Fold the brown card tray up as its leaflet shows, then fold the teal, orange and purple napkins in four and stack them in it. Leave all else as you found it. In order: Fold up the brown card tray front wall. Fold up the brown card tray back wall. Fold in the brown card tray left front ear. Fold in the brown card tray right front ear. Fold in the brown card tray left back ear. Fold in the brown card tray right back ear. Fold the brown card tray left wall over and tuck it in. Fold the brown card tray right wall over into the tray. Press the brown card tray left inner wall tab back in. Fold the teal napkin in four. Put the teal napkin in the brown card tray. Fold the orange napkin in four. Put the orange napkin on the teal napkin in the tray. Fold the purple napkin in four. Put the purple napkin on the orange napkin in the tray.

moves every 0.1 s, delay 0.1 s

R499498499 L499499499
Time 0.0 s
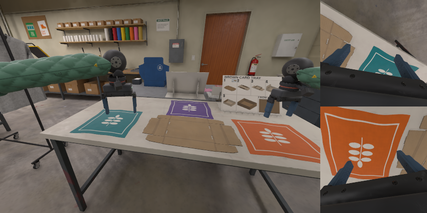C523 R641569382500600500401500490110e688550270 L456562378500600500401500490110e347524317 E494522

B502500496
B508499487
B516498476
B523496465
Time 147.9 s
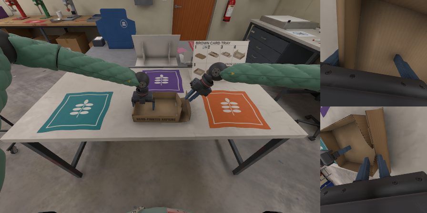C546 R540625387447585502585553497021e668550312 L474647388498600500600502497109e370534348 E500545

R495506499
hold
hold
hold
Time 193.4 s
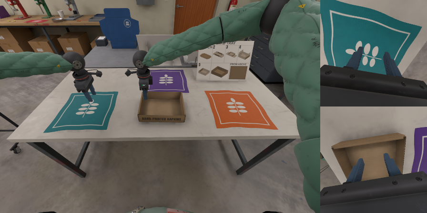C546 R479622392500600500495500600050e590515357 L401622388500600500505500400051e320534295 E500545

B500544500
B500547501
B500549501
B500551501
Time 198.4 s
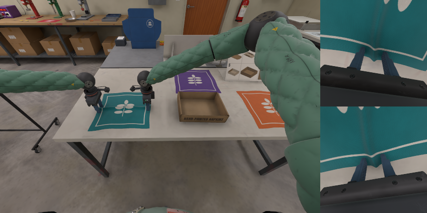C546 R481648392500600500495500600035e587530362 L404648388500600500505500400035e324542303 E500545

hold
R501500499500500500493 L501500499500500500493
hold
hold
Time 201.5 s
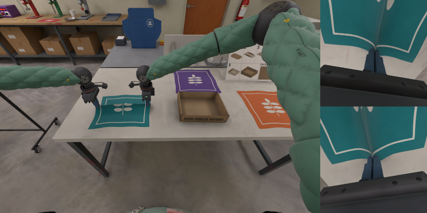C546 R482635387500600500496500600002e591521359 L405635384501600500504500400002e322537297 E500545

R504464476e506480493 L504465483500503501500
R504465474500502500500e505480493 L503465480
R504467473500503500500e506482493 L504466478499502500500
R504468472e505484493 L504467478499502500500
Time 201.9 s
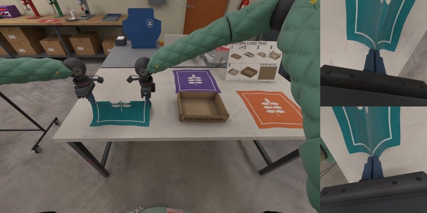C546 R483622378500600501500499600002e595513356 L406622377500600501501501400002e319535292 E500545

R504470472499502500500e505483492 L504470478500502500500
R503472473499502500500e504485493 L503472477500502500500
R502475475 L503475478
R502480480500501500500 L502480482499501500500
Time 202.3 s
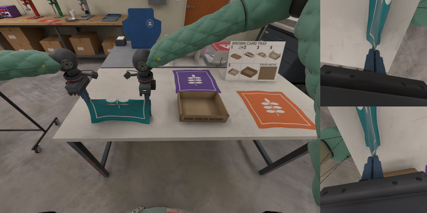C546 R484610366500600500502500600002e598503351 L407610368500600501498501400002e315534284 E500545

R502489488 L501489490
hold
hold
hold
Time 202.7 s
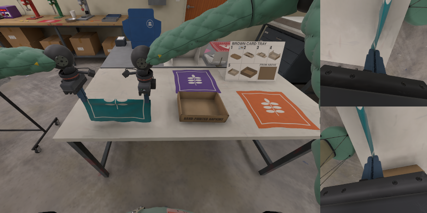C545 R484606362500600500503500600002e600500350 L407606365500600500497500400002e314534281 E500545

L501498498
hold
hold
hold
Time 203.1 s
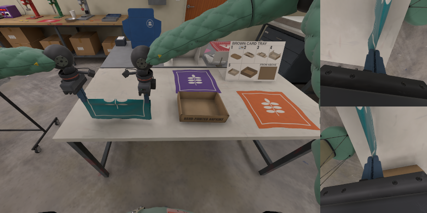C546 R484606362500600500503500600002e600500349 L407606364500600500497500400002e314534280 E500545

hold
hold
hold
hold
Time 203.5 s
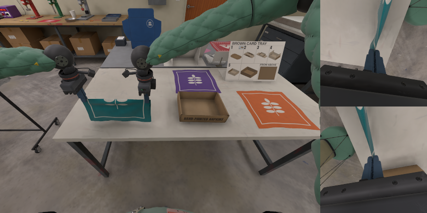C546 R484606362500600500503500600002e600500349 L407606365500600500497500400002e314534280 E500545

hold
hold
hold
hold
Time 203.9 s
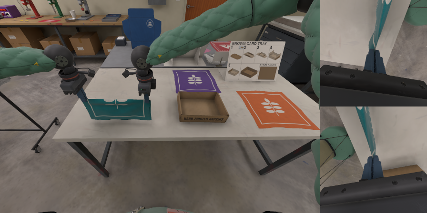C546 R484606362500600500503500600002e600500349 L407606365500600500497500400002e314534281 E500545

hold
hold
hold
hold
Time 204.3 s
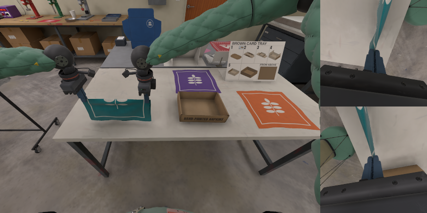C546 R484606362500600500503500600002e600500349 L407606365500600500497500400002e314534281 E500545

hold
hold
hold
hold
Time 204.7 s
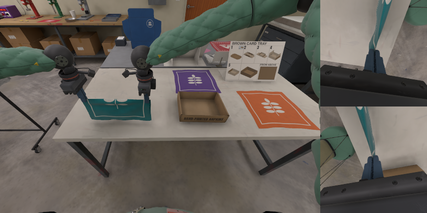C546 R484606362500600500503500600002e600500349 L407606365500600500497500400002e314534281 E500545

hold
hold
hold
hold
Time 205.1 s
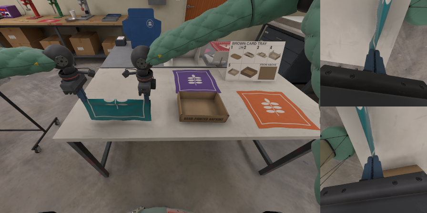C546 R484606362500600500503500600002e600500349 L407606365500600500497500400002e314534281 E500545

hold
R501502504497500500500 L501502504498500500500
R501507509494500500500 L501506510494500500500
R501512516491500500500 L502512516491500501500
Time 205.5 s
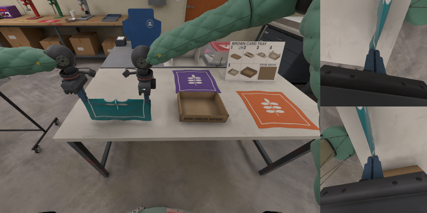C545 R484607365500600496503504600002e600503351 L407608367501600496497496400002e316533285 E500545

R502516521489500500500 L502516521489500501500e518494538
R501521525488500501500 L501520525488500501500e522493542
R501523527488500501500 L501523526488500500500
R501526527487500501500 L501525527487501500500
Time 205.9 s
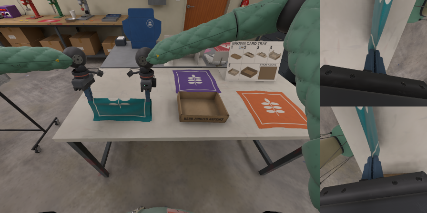C546 R484615374499598480503520598002e600513354 L407615376499598480497480402002e322530296 E500545

R500527528487500500500e484542515 L501527528487501501500
R501530528487500500500e481542514 L501529528487500501500
R501530527487500500500e479545513 L501529527487500500500
R501529525488500500500e478545511 L501528525488500500500
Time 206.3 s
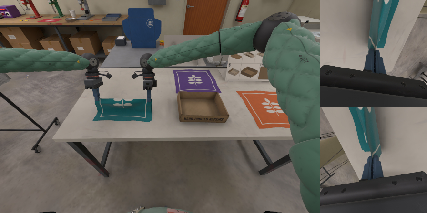C546 R484629386499592460503540592002e595530360 L407629388499591460497460409002e333533314 E500545

R501528523489500500500e474542510 L501527523489500501500
R502525521490500501500e475538508 L501525521490500501500
R501521519492500501500 L501521520492500500500
R501516518495500500500 L501516518496500500500
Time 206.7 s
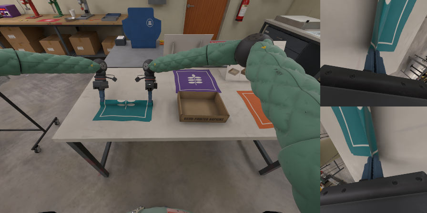C546 R485641397498583444502556583002e585548363 L407642400499583444497443418002e348541331 E500545

R501511516 L501510516
R501505509 L501504509
hold
hold
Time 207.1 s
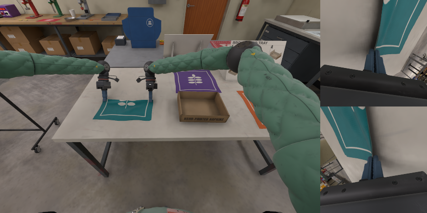C546 R485645402498582442502558582002e582552364 L408645404499582443497443418002e352544334 E500545

L500498499
R501499500
L500499500
R500499500 L499499500
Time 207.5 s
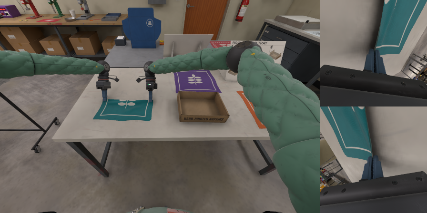C546 R485645402498582443502557582002e582552364 L407645405499582443497443418002e352544335 E500545

hold
R501498499
hold
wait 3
R501498499500500500514 L501497499500500500514
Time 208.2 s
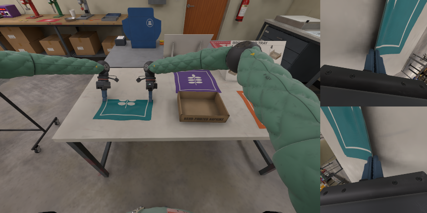C546 R484645402498582443502557582002e582552364 L407645405499582443497443418002e352544335 E500545

R501497499 L501496499
hold
R501497500500500500506 L501496499500500501520
R501491504 L501491504
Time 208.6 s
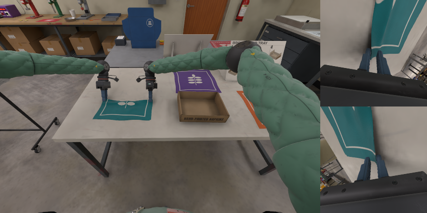C546 R484644402498582442503558582022e582552364 L407645405499582443497443418022e352544335 E500545

R501485509500500500506 L501485509500500500506
R501480512 L501480512
R501479510501499501500 L502479512500499500500e515497512
R498484498504494503500 L506483507502494503500
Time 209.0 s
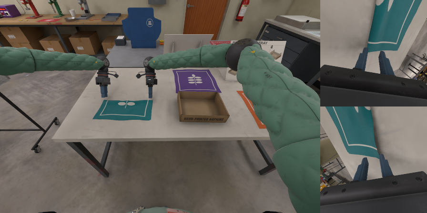C546 R485638407498582443502557582028e581549364 L407638410499582443498443418028e354541336 E500545

R496490486507489505504 L510489501505489506504
R494493481508486506500 L510493498506486507500
R493492481508486506500 L510492499506486507500
R493493481507486506500 L511493500505486507500
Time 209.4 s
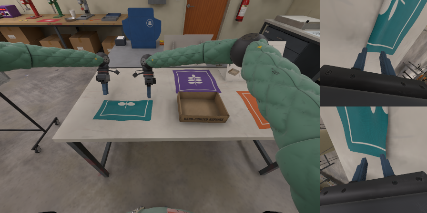C546 R482634401502588453481547586032e584544363 L411634411501586450519451415032e353537335 E500545

R494494482507486506504e498496500 L511493500505486507504
R493493482507486506500 L511493500505486507500e507493504
R493492481508486507500 L511492499506487507500e507494505
R493492480508486507500 L512491499506487507500e506495504
